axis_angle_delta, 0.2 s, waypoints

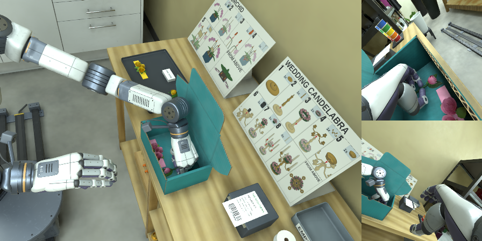R 597 -90 1079, 55 34 -76, 65 41 64, 74, tips 15 2 125, 21 91 126, 4 91 126, -13 92 122, -27 92 108. L 740 149 820, 0 0 -100, -67 74 0, 0, tips 18 -36 106, 19 -54 108, 6 -45 63, -10 -43 56, -22 -42 51. Base. Camera 823 -368 1718, -12 62 -77, 94 33 11

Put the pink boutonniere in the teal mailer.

right position: 0.0 0.0 0.0; gripper: 7.5; thumb: 0.0 0.0 0.0; index: 0.0 0.0 0.0; ring: 0.0 0.0 0.0; little: -0.1 0.2 0.0
left position: 0.0 0.0 0.0; gripper: 0.9; thumb: 0.0 0.9 -0.1; index: -0.1 -1.2 -0.1; middle: 0.0 0.1 0.5; ring: 0.0 0.1 0.2; little: 0.1 0.2 0.2
base: 0.0 0.0 0.0
